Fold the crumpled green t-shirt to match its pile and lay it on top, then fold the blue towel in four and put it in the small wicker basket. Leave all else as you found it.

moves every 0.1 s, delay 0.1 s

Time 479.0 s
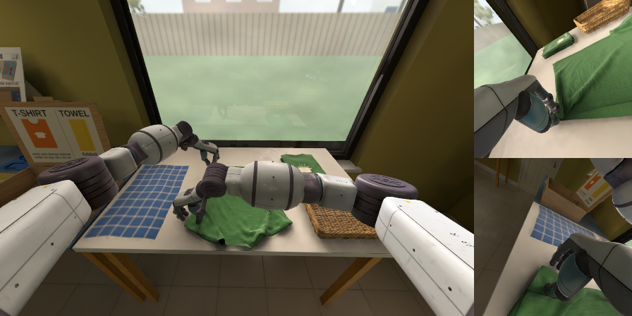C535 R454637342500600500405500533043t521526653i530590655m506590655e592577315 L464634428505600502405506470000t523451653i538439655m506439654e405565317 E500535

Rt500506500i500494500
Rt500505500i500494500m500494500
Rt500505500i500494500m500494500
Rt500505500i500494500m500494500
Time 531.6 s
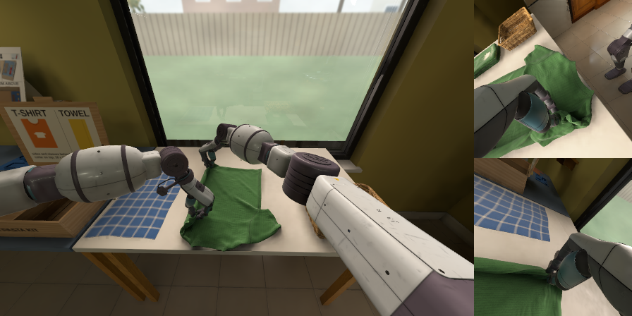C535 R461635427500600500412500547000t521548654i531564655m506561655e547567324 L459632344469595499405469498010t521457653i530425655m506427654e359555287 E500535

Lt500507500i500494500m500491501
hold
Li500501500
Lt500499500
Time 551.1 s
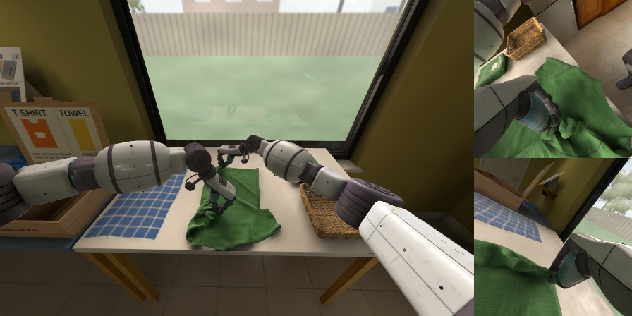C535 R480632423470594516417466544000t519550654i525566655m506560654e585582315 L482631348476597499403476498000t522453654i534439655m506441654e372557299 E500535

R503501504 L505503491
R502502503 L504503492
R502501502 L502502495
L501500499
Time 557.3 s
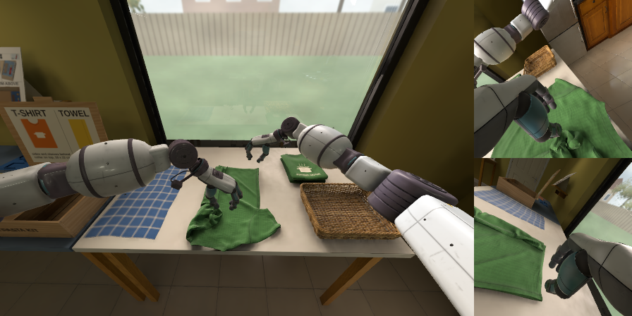C535 R525621423480598507407479532028t521534653i530583655m506582655e603573311 L484619343503600501400503499036t521470653i529413655m506413655e359560287 E500535

L481516497500502496500
L491519499500501498500
L496520499
L499518499
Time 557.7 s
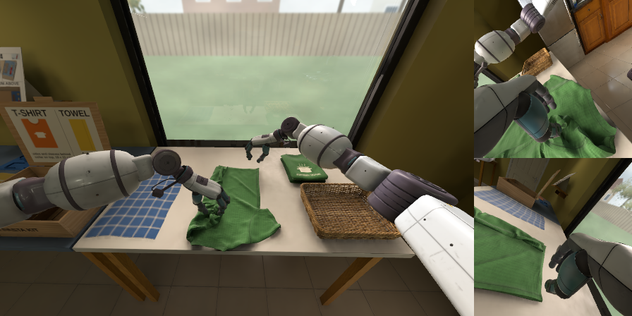C535 R525621423480598507407479532028t521534653i530583655m506582655e604573311 L476626342508600500400508501036t521470653i529413655m506414655e355564281 E500535

L500514500
L500508500
hold
hold
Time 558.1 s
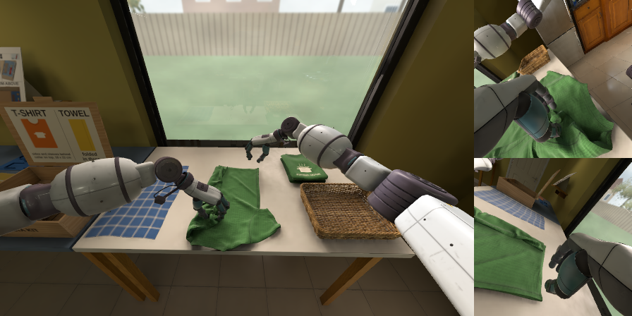C535 R525621423480598507407479532028t521534653i530583655m506582655e603573311 L476631342507600500400507501036t521470653i529413655m506414655e356566281 E500535

hold
hold
L500501499
L500503498
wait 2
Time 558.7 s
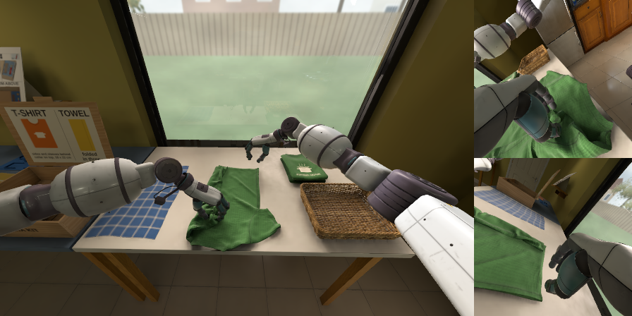C535 R525621423480598507407479532028t521534653i530583655m506582655e603573311 L476631341507600500400507501036t521470653i529413655m506414655e356566281 E500535

hold
Lt500495500i500503500m500504500
Lt500494500i500505500m500505500
Lt500494500m500505500
Lt500495500i500505500m500505500
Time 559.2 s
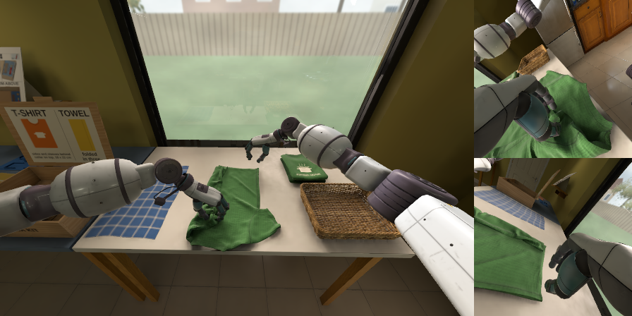C535 R525621423480598507407479532028t521534653i530583655m506582655e603573311 L476631341507600500400507501028t521466653i529417655m506417655e356566281 E500535

Lt500496500i500505500m500505500
Lt500496500i500505500m500505500
Lt500496500i500505500m500506500
Lt500496500i500505500m500506500
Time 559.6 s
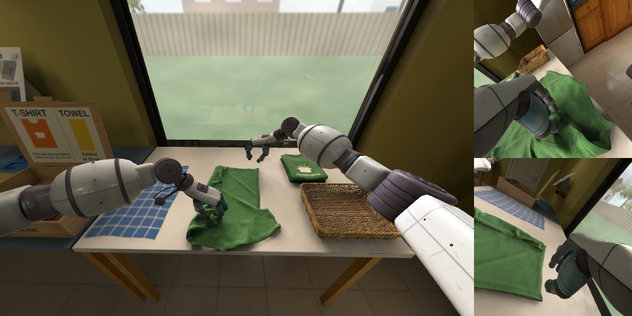C535 R525621423480598507407479532028t521534653i530583655m506582655e603573311 L476631341507600500400507501019t522462653i529422655m506422655e356566281 E500535

Lt500496500i500505500m500506500
Lt500496500i500505500m500506500
Lt500496500i500505500m500506500
Lt500495500i500506500m500506500
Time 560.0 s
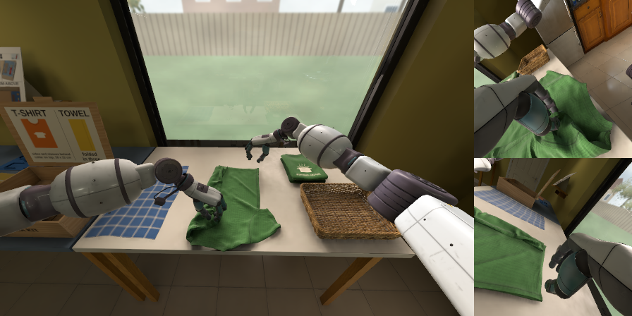C535 R525621423480598507407479532028t521534653i530583655m506582655e603573311 L476631341507600500400507501006t522456653i529429655m506431655e356566281 E500535

Lt499495500i500506500m500506500
Lt499495500i500506500m500506500
Lt500495499i500507499
Lt500493499m500503499
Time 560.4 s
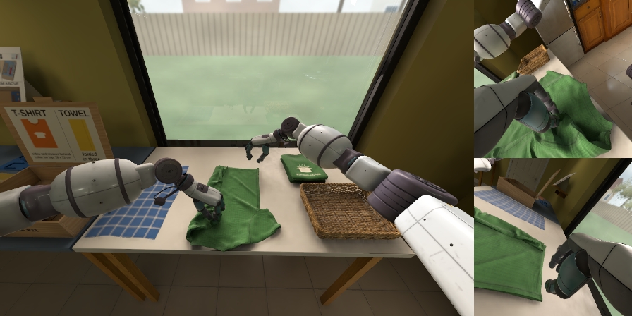C535 R525621423480598507407479532028t521534653i530583655m506582655e603573311 L476631341507600500400507501000t521453654i529433656m506437656e356566281 E500535

Lt501492498i500506498m500504498
Lt502482494i500512495m500506496
Lt503473489i499519492m501509495
Lt503470488i499521491m501509495
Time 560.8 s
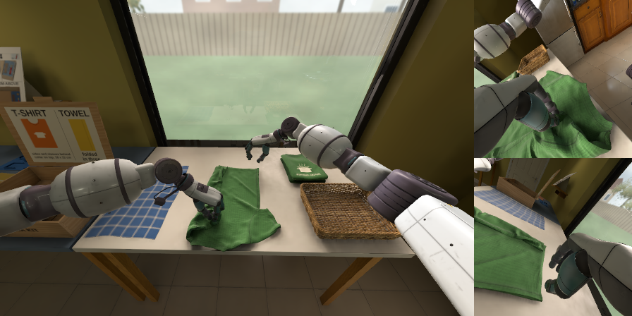C535 R525621423480598507407479532028t521534653i530583655m506582655e603573311 L476631341507600500400507501000t521452654i530435655m505439654e356566281 E500535

hold
hold
hold
L503498500500501502500e503494506
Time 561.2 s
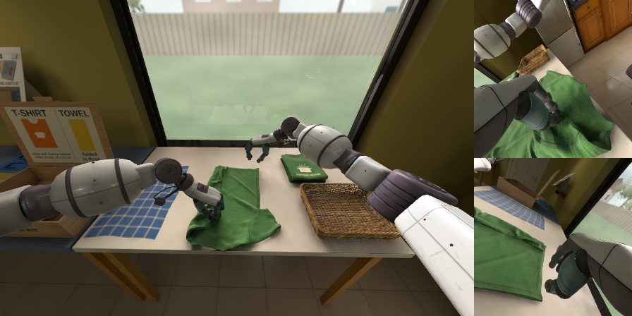C535 R525621423480598507407479532028t521534653i530583655m506582655e603573311 L476631341507600500400507501000t522450654i533435655m505440654e356566281 E500535

L507496499500501505500
L511495498500501507500
L513495497500502509500
L514495497501502510500
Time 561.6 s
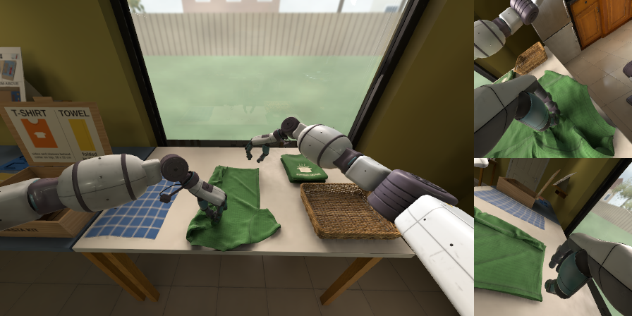C535 R525621423480598507407479532028t521534653i530583655m506582655e603573311 L480630340498600500400498503000t522450654i533435655m505440654e360562287 E500535

L514497497501502511500
L515500496500502511500
L515501496500502510500
L515503496501502510500t503473489
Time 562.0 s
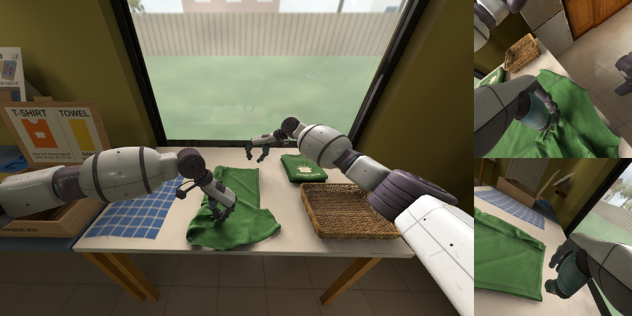C535 R525621423480598507407479532028t521534653i530583655m506582655e603573311 L485629339484599501402484506000t522450654i533435655m505440654e366560294 E500535

L514502497501501510500
L512503496500501508500
L509503497500501506500e514494512
hold
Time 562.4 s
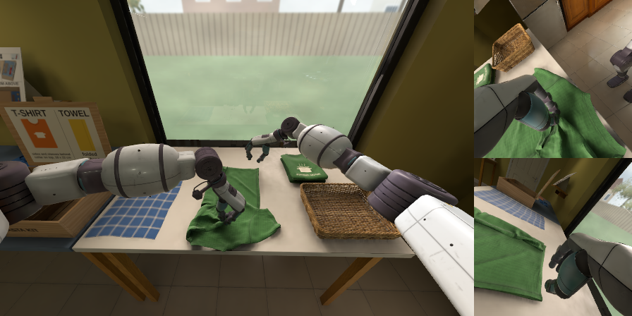C535 R525621423480598507407479532028t521534653i530583655m506582655e603573311 L490631338470595502405470508000t522450654i533435655m505440654e377558304 E500535

hold
hold
hold
L501500500
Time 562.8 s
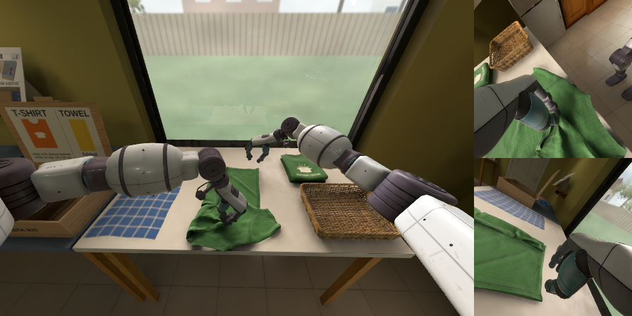C535 R525621423480598507407479532028t521534653i530583655m506582655e603573311 L490631338470595502405469508000t522450654i533435655m505440654e378557304 E500535

hold
L503502499500500501500
L505505497500500502500
L507507496501500502500
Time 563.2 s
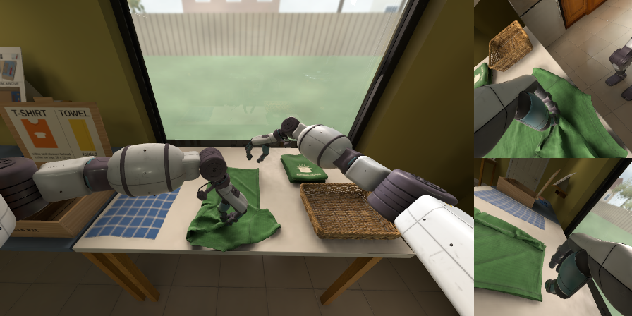C535 R525621423480598507407479532028t521534653i530583655m506582655e603573311 L491632337468595502406468508000t522450654i533435655m505440654e379558305 E500535

L507507496501500502500
L505504497
L502501499500500501500
L500500500
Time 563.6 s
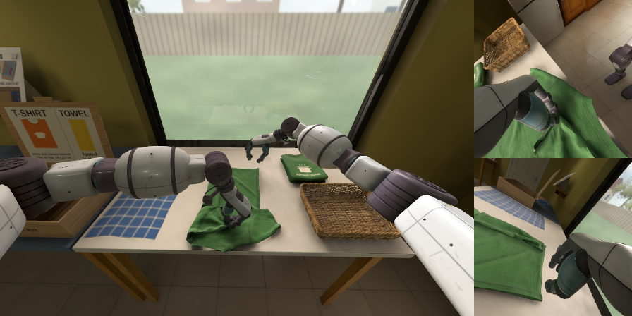C535 R525621423480598507407479532028t521534653i530583655m506582655e603573311 L493634336466594503406466508000t522450654i533435655m505440654e381558306 E500535

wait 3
Lt502478491i496516493m501505497
Lt501493496i498502497m501493499
Lt500510499i498492498m500482500
Lt501516500i499485500m500484500
